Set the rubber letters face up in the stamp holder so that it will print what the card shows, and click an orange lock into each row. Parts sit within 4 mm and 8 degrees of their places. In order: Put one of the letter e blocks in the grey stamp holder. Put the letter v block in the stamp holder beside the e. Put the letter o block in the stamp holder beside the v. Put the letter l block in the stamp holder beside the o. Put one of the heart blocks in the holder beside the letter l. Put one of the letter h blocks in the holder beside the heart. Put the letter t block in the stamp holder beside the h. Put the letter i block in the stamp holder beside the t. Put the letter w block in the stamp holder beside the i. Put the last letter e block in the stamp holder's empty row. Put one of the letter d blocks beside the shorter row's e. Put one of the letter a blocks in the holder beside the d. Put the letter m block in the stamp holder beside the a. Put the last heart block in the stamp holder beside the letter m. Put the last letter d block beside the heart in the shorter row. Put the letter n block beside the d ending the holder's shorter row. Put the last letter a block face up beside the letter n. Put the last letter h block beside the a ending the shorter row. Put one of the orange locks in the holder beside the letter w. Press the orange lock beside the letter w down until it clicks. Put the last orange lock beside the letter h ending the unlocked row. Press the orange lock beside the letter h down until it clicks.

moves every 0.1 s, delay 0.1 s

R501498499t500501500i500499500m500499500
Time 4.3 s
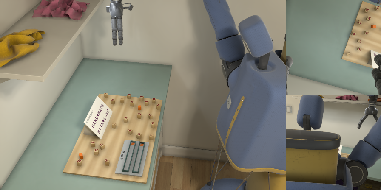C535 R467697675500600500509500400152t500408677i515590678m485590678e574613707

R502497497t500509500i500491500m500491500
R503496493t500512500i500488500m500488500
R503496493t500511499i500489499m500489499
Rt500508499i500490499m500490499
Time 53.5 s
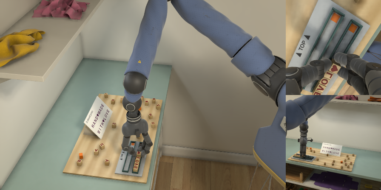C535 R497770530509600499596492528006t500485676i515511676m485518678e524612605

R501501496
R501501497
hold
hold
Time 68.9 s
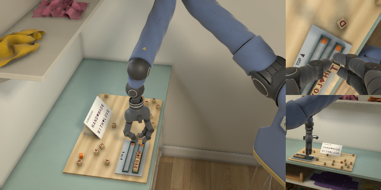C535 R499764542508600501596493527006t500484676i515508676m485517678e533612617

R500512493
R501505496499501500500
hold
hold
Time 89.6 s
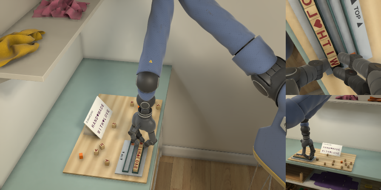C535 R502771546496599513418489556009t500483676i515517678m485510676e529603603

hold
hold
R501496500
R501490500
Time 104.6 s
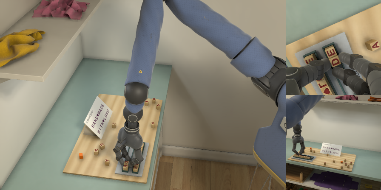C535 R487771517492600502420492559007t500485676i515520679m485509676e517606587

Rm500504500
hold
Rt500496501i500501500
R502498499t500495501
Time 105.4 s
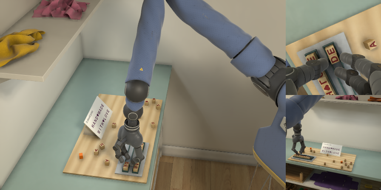C535 R487766516491600502420492559020t500476677i515522679m485516676e520604590

R489487506501506500500t500501500m500505502e501513518
R477494511501512499500i500499500m500503501e498510509
R462499518500519498500m500502500
R449499525500525498500
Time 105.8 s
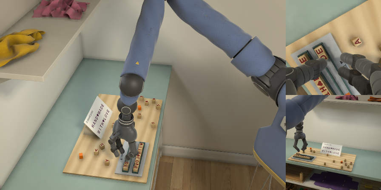C535 R477763521494600503431493572022t500477677i515522678m485521678e520608595

R444499529500528497500m500501500
R444498529500528497500
R454501523500523498500
R468504516501516500500e490516497
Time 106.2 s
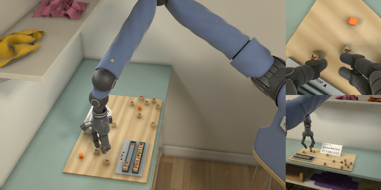C535 R454764533501600504464497593022t500477677i515521678m485521678e517613595

R484506508501509501500
R495507503500504501500
R500504500
hold
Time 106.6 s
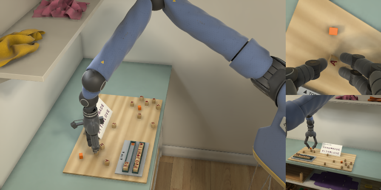C535 R449767536501600504472496596022t500477677i515521678m485521678e515617594

hold
hold
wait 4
R502502500
R502506500500501500500
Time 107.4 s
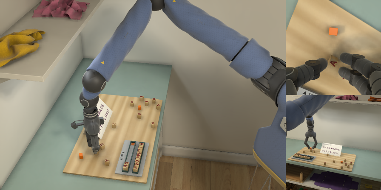C535 R449767536500600504472496596022t500477677i515521678m485521678e515617594

R501510500
R501511499t500505500i500495500m500496500
R501509499
R501505500t500505500i500494500m500495500
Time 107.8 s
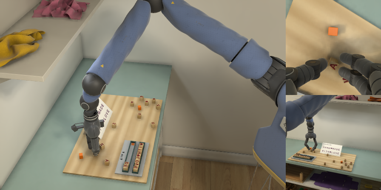C535 R449772536501600504473496596017t500480677i515519678m485520678e513620593

R501501500t500505500i500495500m500495500
Rt500501500m500495500
Rt500503499i500498499m500498499
Rt500505497i500498498m500496498
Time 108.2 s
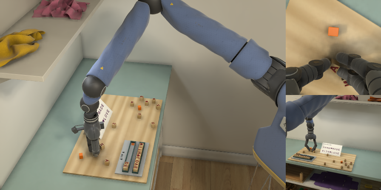C535 R449774536500600504473496596011t500482677i515514678m485517679e513620593

R502497499500501500500t500507497i500497498
R504490499501504500500t500507497i500497498m500494497
R508482497501509500500i500497499m500493497
R519474494501521500500t500506498m500491497
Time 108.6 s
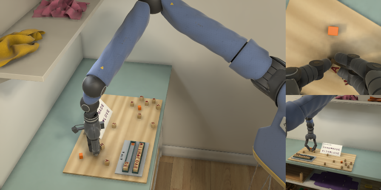C535 R450771536501600505477496597007t500485676i515511676m485518678e514618594

R530471492501534499500i500498500e510501519
R534479491501541499500e507512523
R535492491501544499500t500506498e503516519
R535499490501544498500e501515514
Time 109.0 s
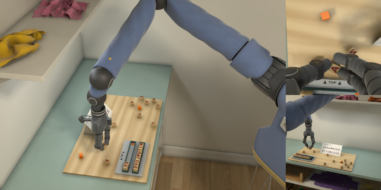C535 R462762532503600505528495596006t500485676i515509676m485518678e518620603

R535499489501542498500e502514514
R535498490501542498500
R535498491500542498500
R533499491499540498500
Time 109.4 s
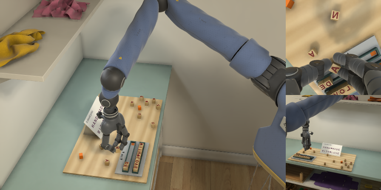C535 R477762528507600502580493560005t500485676i515508676m485518678e520625610

R524505492499529498500
R513511493500516499500
R505513493500507499500e493511497
R501511493e493510496
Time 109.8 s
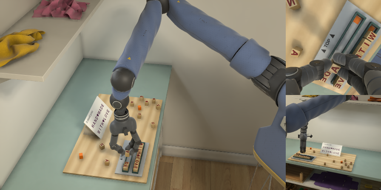C535 R485766525509600499596492527005t500485676i515508676m485518678e520629612

R501506495
hold
Ri500499500m500490497
hold
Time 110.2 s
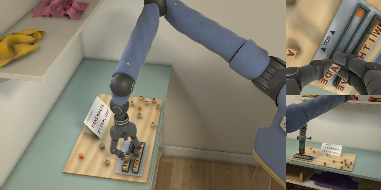C535 R485768523509600499596491526005t500485676i515508676m485518678e519630611

hold
R500500499500498500500
R500502498500496500500
R500503497
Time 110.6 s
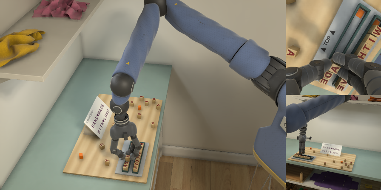C535 R485769523509600499596491528005t500485676i515507676m485517678e518630610

R500503496
R501502496
R501501497
R501500498
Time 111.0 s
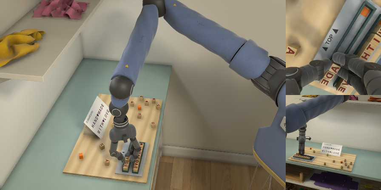C535 R485770522510600499595491530005t500485676i515507676m485517678e517630608

hold
hold
hold
Rt500502499m500496498
Rt500499500m500501500
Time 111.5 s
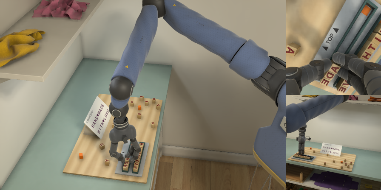C535 R485771522509600499595491530005t500485676i515507676m485518678e517630608

Rt500498500i500502500m500502500
Rt500497500i500504500m500503500
Rt500497500i500504500m500503500
Rm500502500
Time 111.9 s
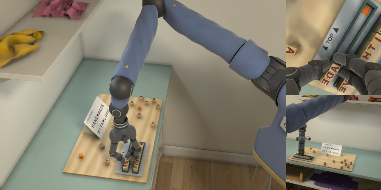C535 R485771522509600499595491530012t500482676i515510676m485521678e517630608

Ri500504501
hold
R501493500i500502500
R501486500t500499500i500502500m500501500
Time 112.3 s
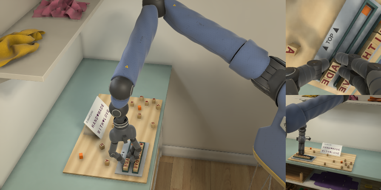C535 R485770522509600499595491530015t500481676i515514676m485522678e517630608

R501480500t500497500i500506501
R502477503501499500500t500497500i500506501
R503482514501495500500i500505501
R505492527500491500500i500503501e515507525
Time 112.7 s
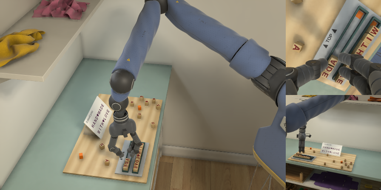C535 R485762524509600499594492533021t500478676i515519677m485522678e521626612

R507498545500486501500i500502501e523516537
R508499559500481501500m500499500e532520547
R508498562501480501500t500499500e535526549
R508498560501481501500i500501500e536530546
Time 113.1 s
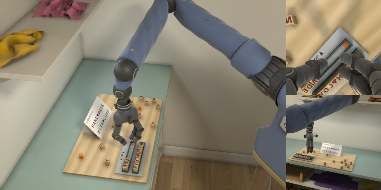C535 R488762547508600500583493555022t500477676i515521678m485522678e534635632

R507499551501484501500
R505499534502489501500
R504498520502493500500
R503498515502495500500
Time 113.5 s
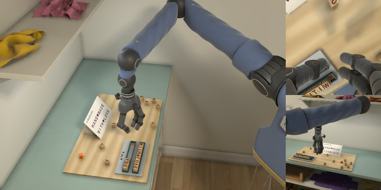C535 R490762563507600502572494570022t500477676i515522678m485521678e545646645

R503498515501495500500
R503499516501495500500
R503498516501496501500
R503498515501496501500e511516511
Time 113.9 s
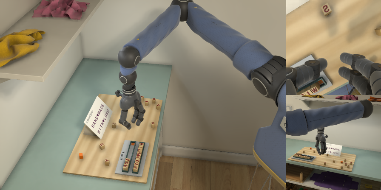C535 R490762571506600503566494574022t500477676i515522678m485521678e550653650

R503499515501495500500e510506508
R503498514501495500500e510501507
R503498514500495500500e511502507
R503498514500495500500e511501507
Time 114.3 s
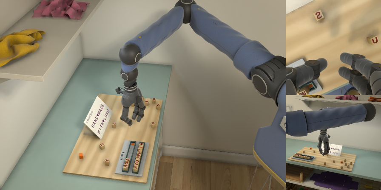C535 R491762577506600503561494579022t500477676i515522678m485521678e555655653

R503499514501496501500e510498505
R503498513501496501500e510495505
R503498513500495500500e510490504
R503498514500495500500e510482502
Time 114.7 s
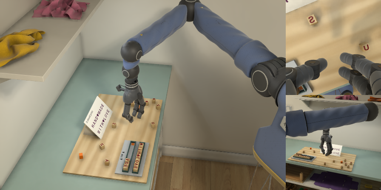C535 R492762583505600503555494583022t500477676i515522678m485521678e560652656

R503499514500496500500e510476500
R503498513500496500500
R503498516500494501500
R505498531500490501500
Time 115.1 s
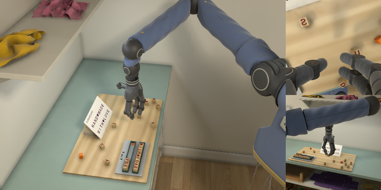C535 R493762590505600504549494587022t500477676i515522678m485521678e564642656

R507498547500485501500
R508497557500482501500
R509497563499480501500
R509498566499479501500
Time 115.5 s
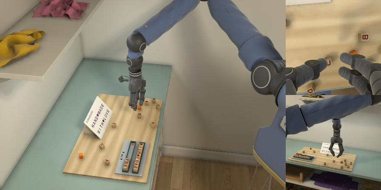C535 R495762614503600504525496597022t500477676i515522678m485521678e578624656

R509498566500479501500
R508501557500482501500
R506506543500486501500
R504510527500491501500
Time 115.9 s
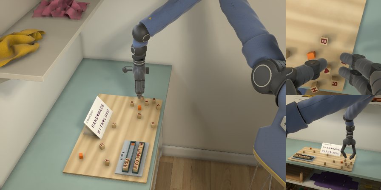C535 R498763638501600503498497600023t500477676i515522678m485521678e586614654

R502510512501496500500
R502507503
hold
hold
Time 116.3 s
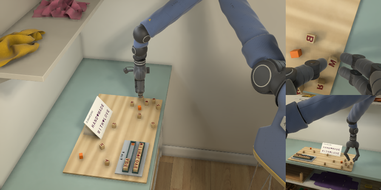C535 R499767642501600503494497600023t500477676i515522678m485521678e586615655

hold
hold
R501499499
hold
R500499499
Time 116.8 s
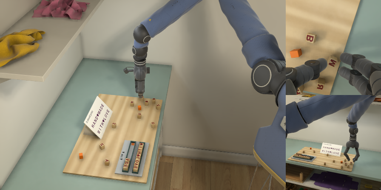C535 R499767642501600504494496600023t500477676i515522678m485521678e586615655

hold
R501499499
hold
hold
R502502499
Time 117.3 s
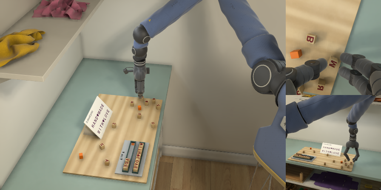C535 R498767642501600504494496600023t500477676i515522678m485521678e585616655

R503507499
R503510499
R502511499t500503500i500496500m500495500
R501508500t500504500i500495500m500494500
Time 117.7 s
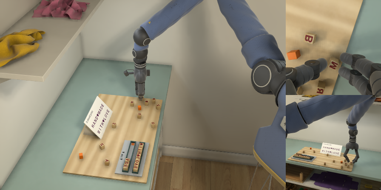C535 R499772642502600504494497600021t500477676i515521678m485520678e584618655

R501505500t500504500i500495500m500494499
Rt500504500i500495500m500495499
Rt500504500i500495500m500499500
Rt500501499i500499499m500498499
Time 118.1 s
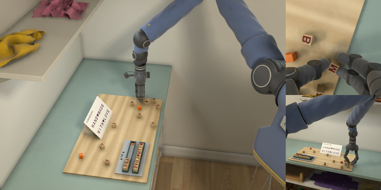C535 R499774642501600504494496600012t500481677i515515678m485516678e583619656

Rt500503498i500499498m500495498
Ri500499499
Rt500504499
R501498500i500499500
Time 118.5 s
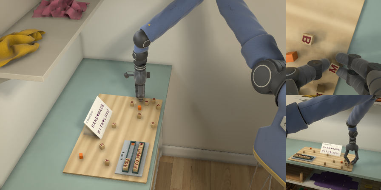C535 R499774642501600504494496600010t500482676i515513677m485516678e583619656

hold
hold
R501491496500501500500t500504498i500498499m500494498
R500482489501504500500t500506498i500497499m500492498
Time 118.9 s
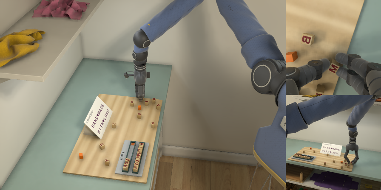C535 R499773641501600504495497600009t500482676i515513677m485516678e584618655

R498472474501509500500
R497467458500514500500t500506498m500492497
R495475444500518500500t500506498i500498500m500491497
R494488437501521499500e477528505
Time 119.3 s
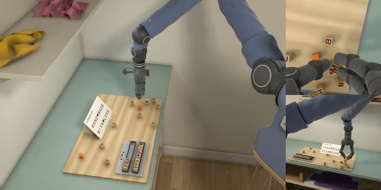C535 R497761625502600504514495599007t500483676i515510676m485516678e583617654

R493497433501523499500
R492499435500523499500
R495499444500519499500
R496499454500515499500
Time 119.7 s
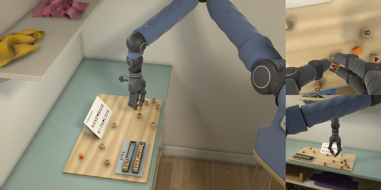C535 R494760598504600505545494589007t500483676i515509676m485516678e570634656

R497499459500513500500
R498499467500511500500e478545500
R499499477499508500500e485536499
R499499483499506500500e489522498
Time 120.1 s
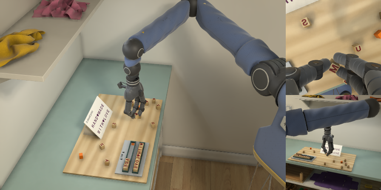C535 R493761584505600504559493580007t500483676i515509676m485516678e561651656

R499498484500505500500e488508495
R499498484500505499500e487492491
R499499484500505499500e488482489
R499498483500505500500t500506498m500490496e489478488
